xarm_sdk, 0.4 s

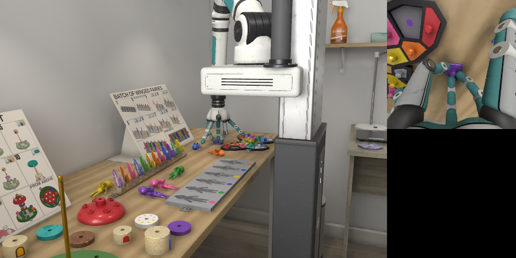R 311 -309 22, 0 0 -100, 85 -53 0, 21, tips 0 -19 146, 111 -36 131, 11 15 146, -11 15 146, -113 -36 129. Base. Camera -257 1154 407, 42 -88 -21, -91 -42 -2
arm.set_servo_cartesian([311.2, -309.1, 21.7, -179.9, -0.1, 58.0])
arm.set_gripper_position(115)
arm.move_thumb(0.0, -19.2, 146.3)
arm.move_index(111.2, -36.1, 130.7)
arm.move_middle(11.1, 15.1, 146.3)
arm.move_ring(-10.7, 14.8, 146.1)
arm.move_little(-112.7, -36.3, 129.2)
base.move(0.0, 0.0, 0.0)

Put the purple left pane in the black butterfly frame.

arm.set_servo_cartesian([317.0, -310.6, 19.4, -179.8, -0.1, 58.1])
arm.set_gripper_position(74)
arm.move_thumb(0.0, -15.2, 146.3)
arm.move_index(112.9, -37.1, 129.0)
arm.move_middle(8.1, 12.1, 146.3)
arm.move_ring(-8.7, 11.8, 146.1)
arm.move_little(-112.8, -36.2, 129.1)
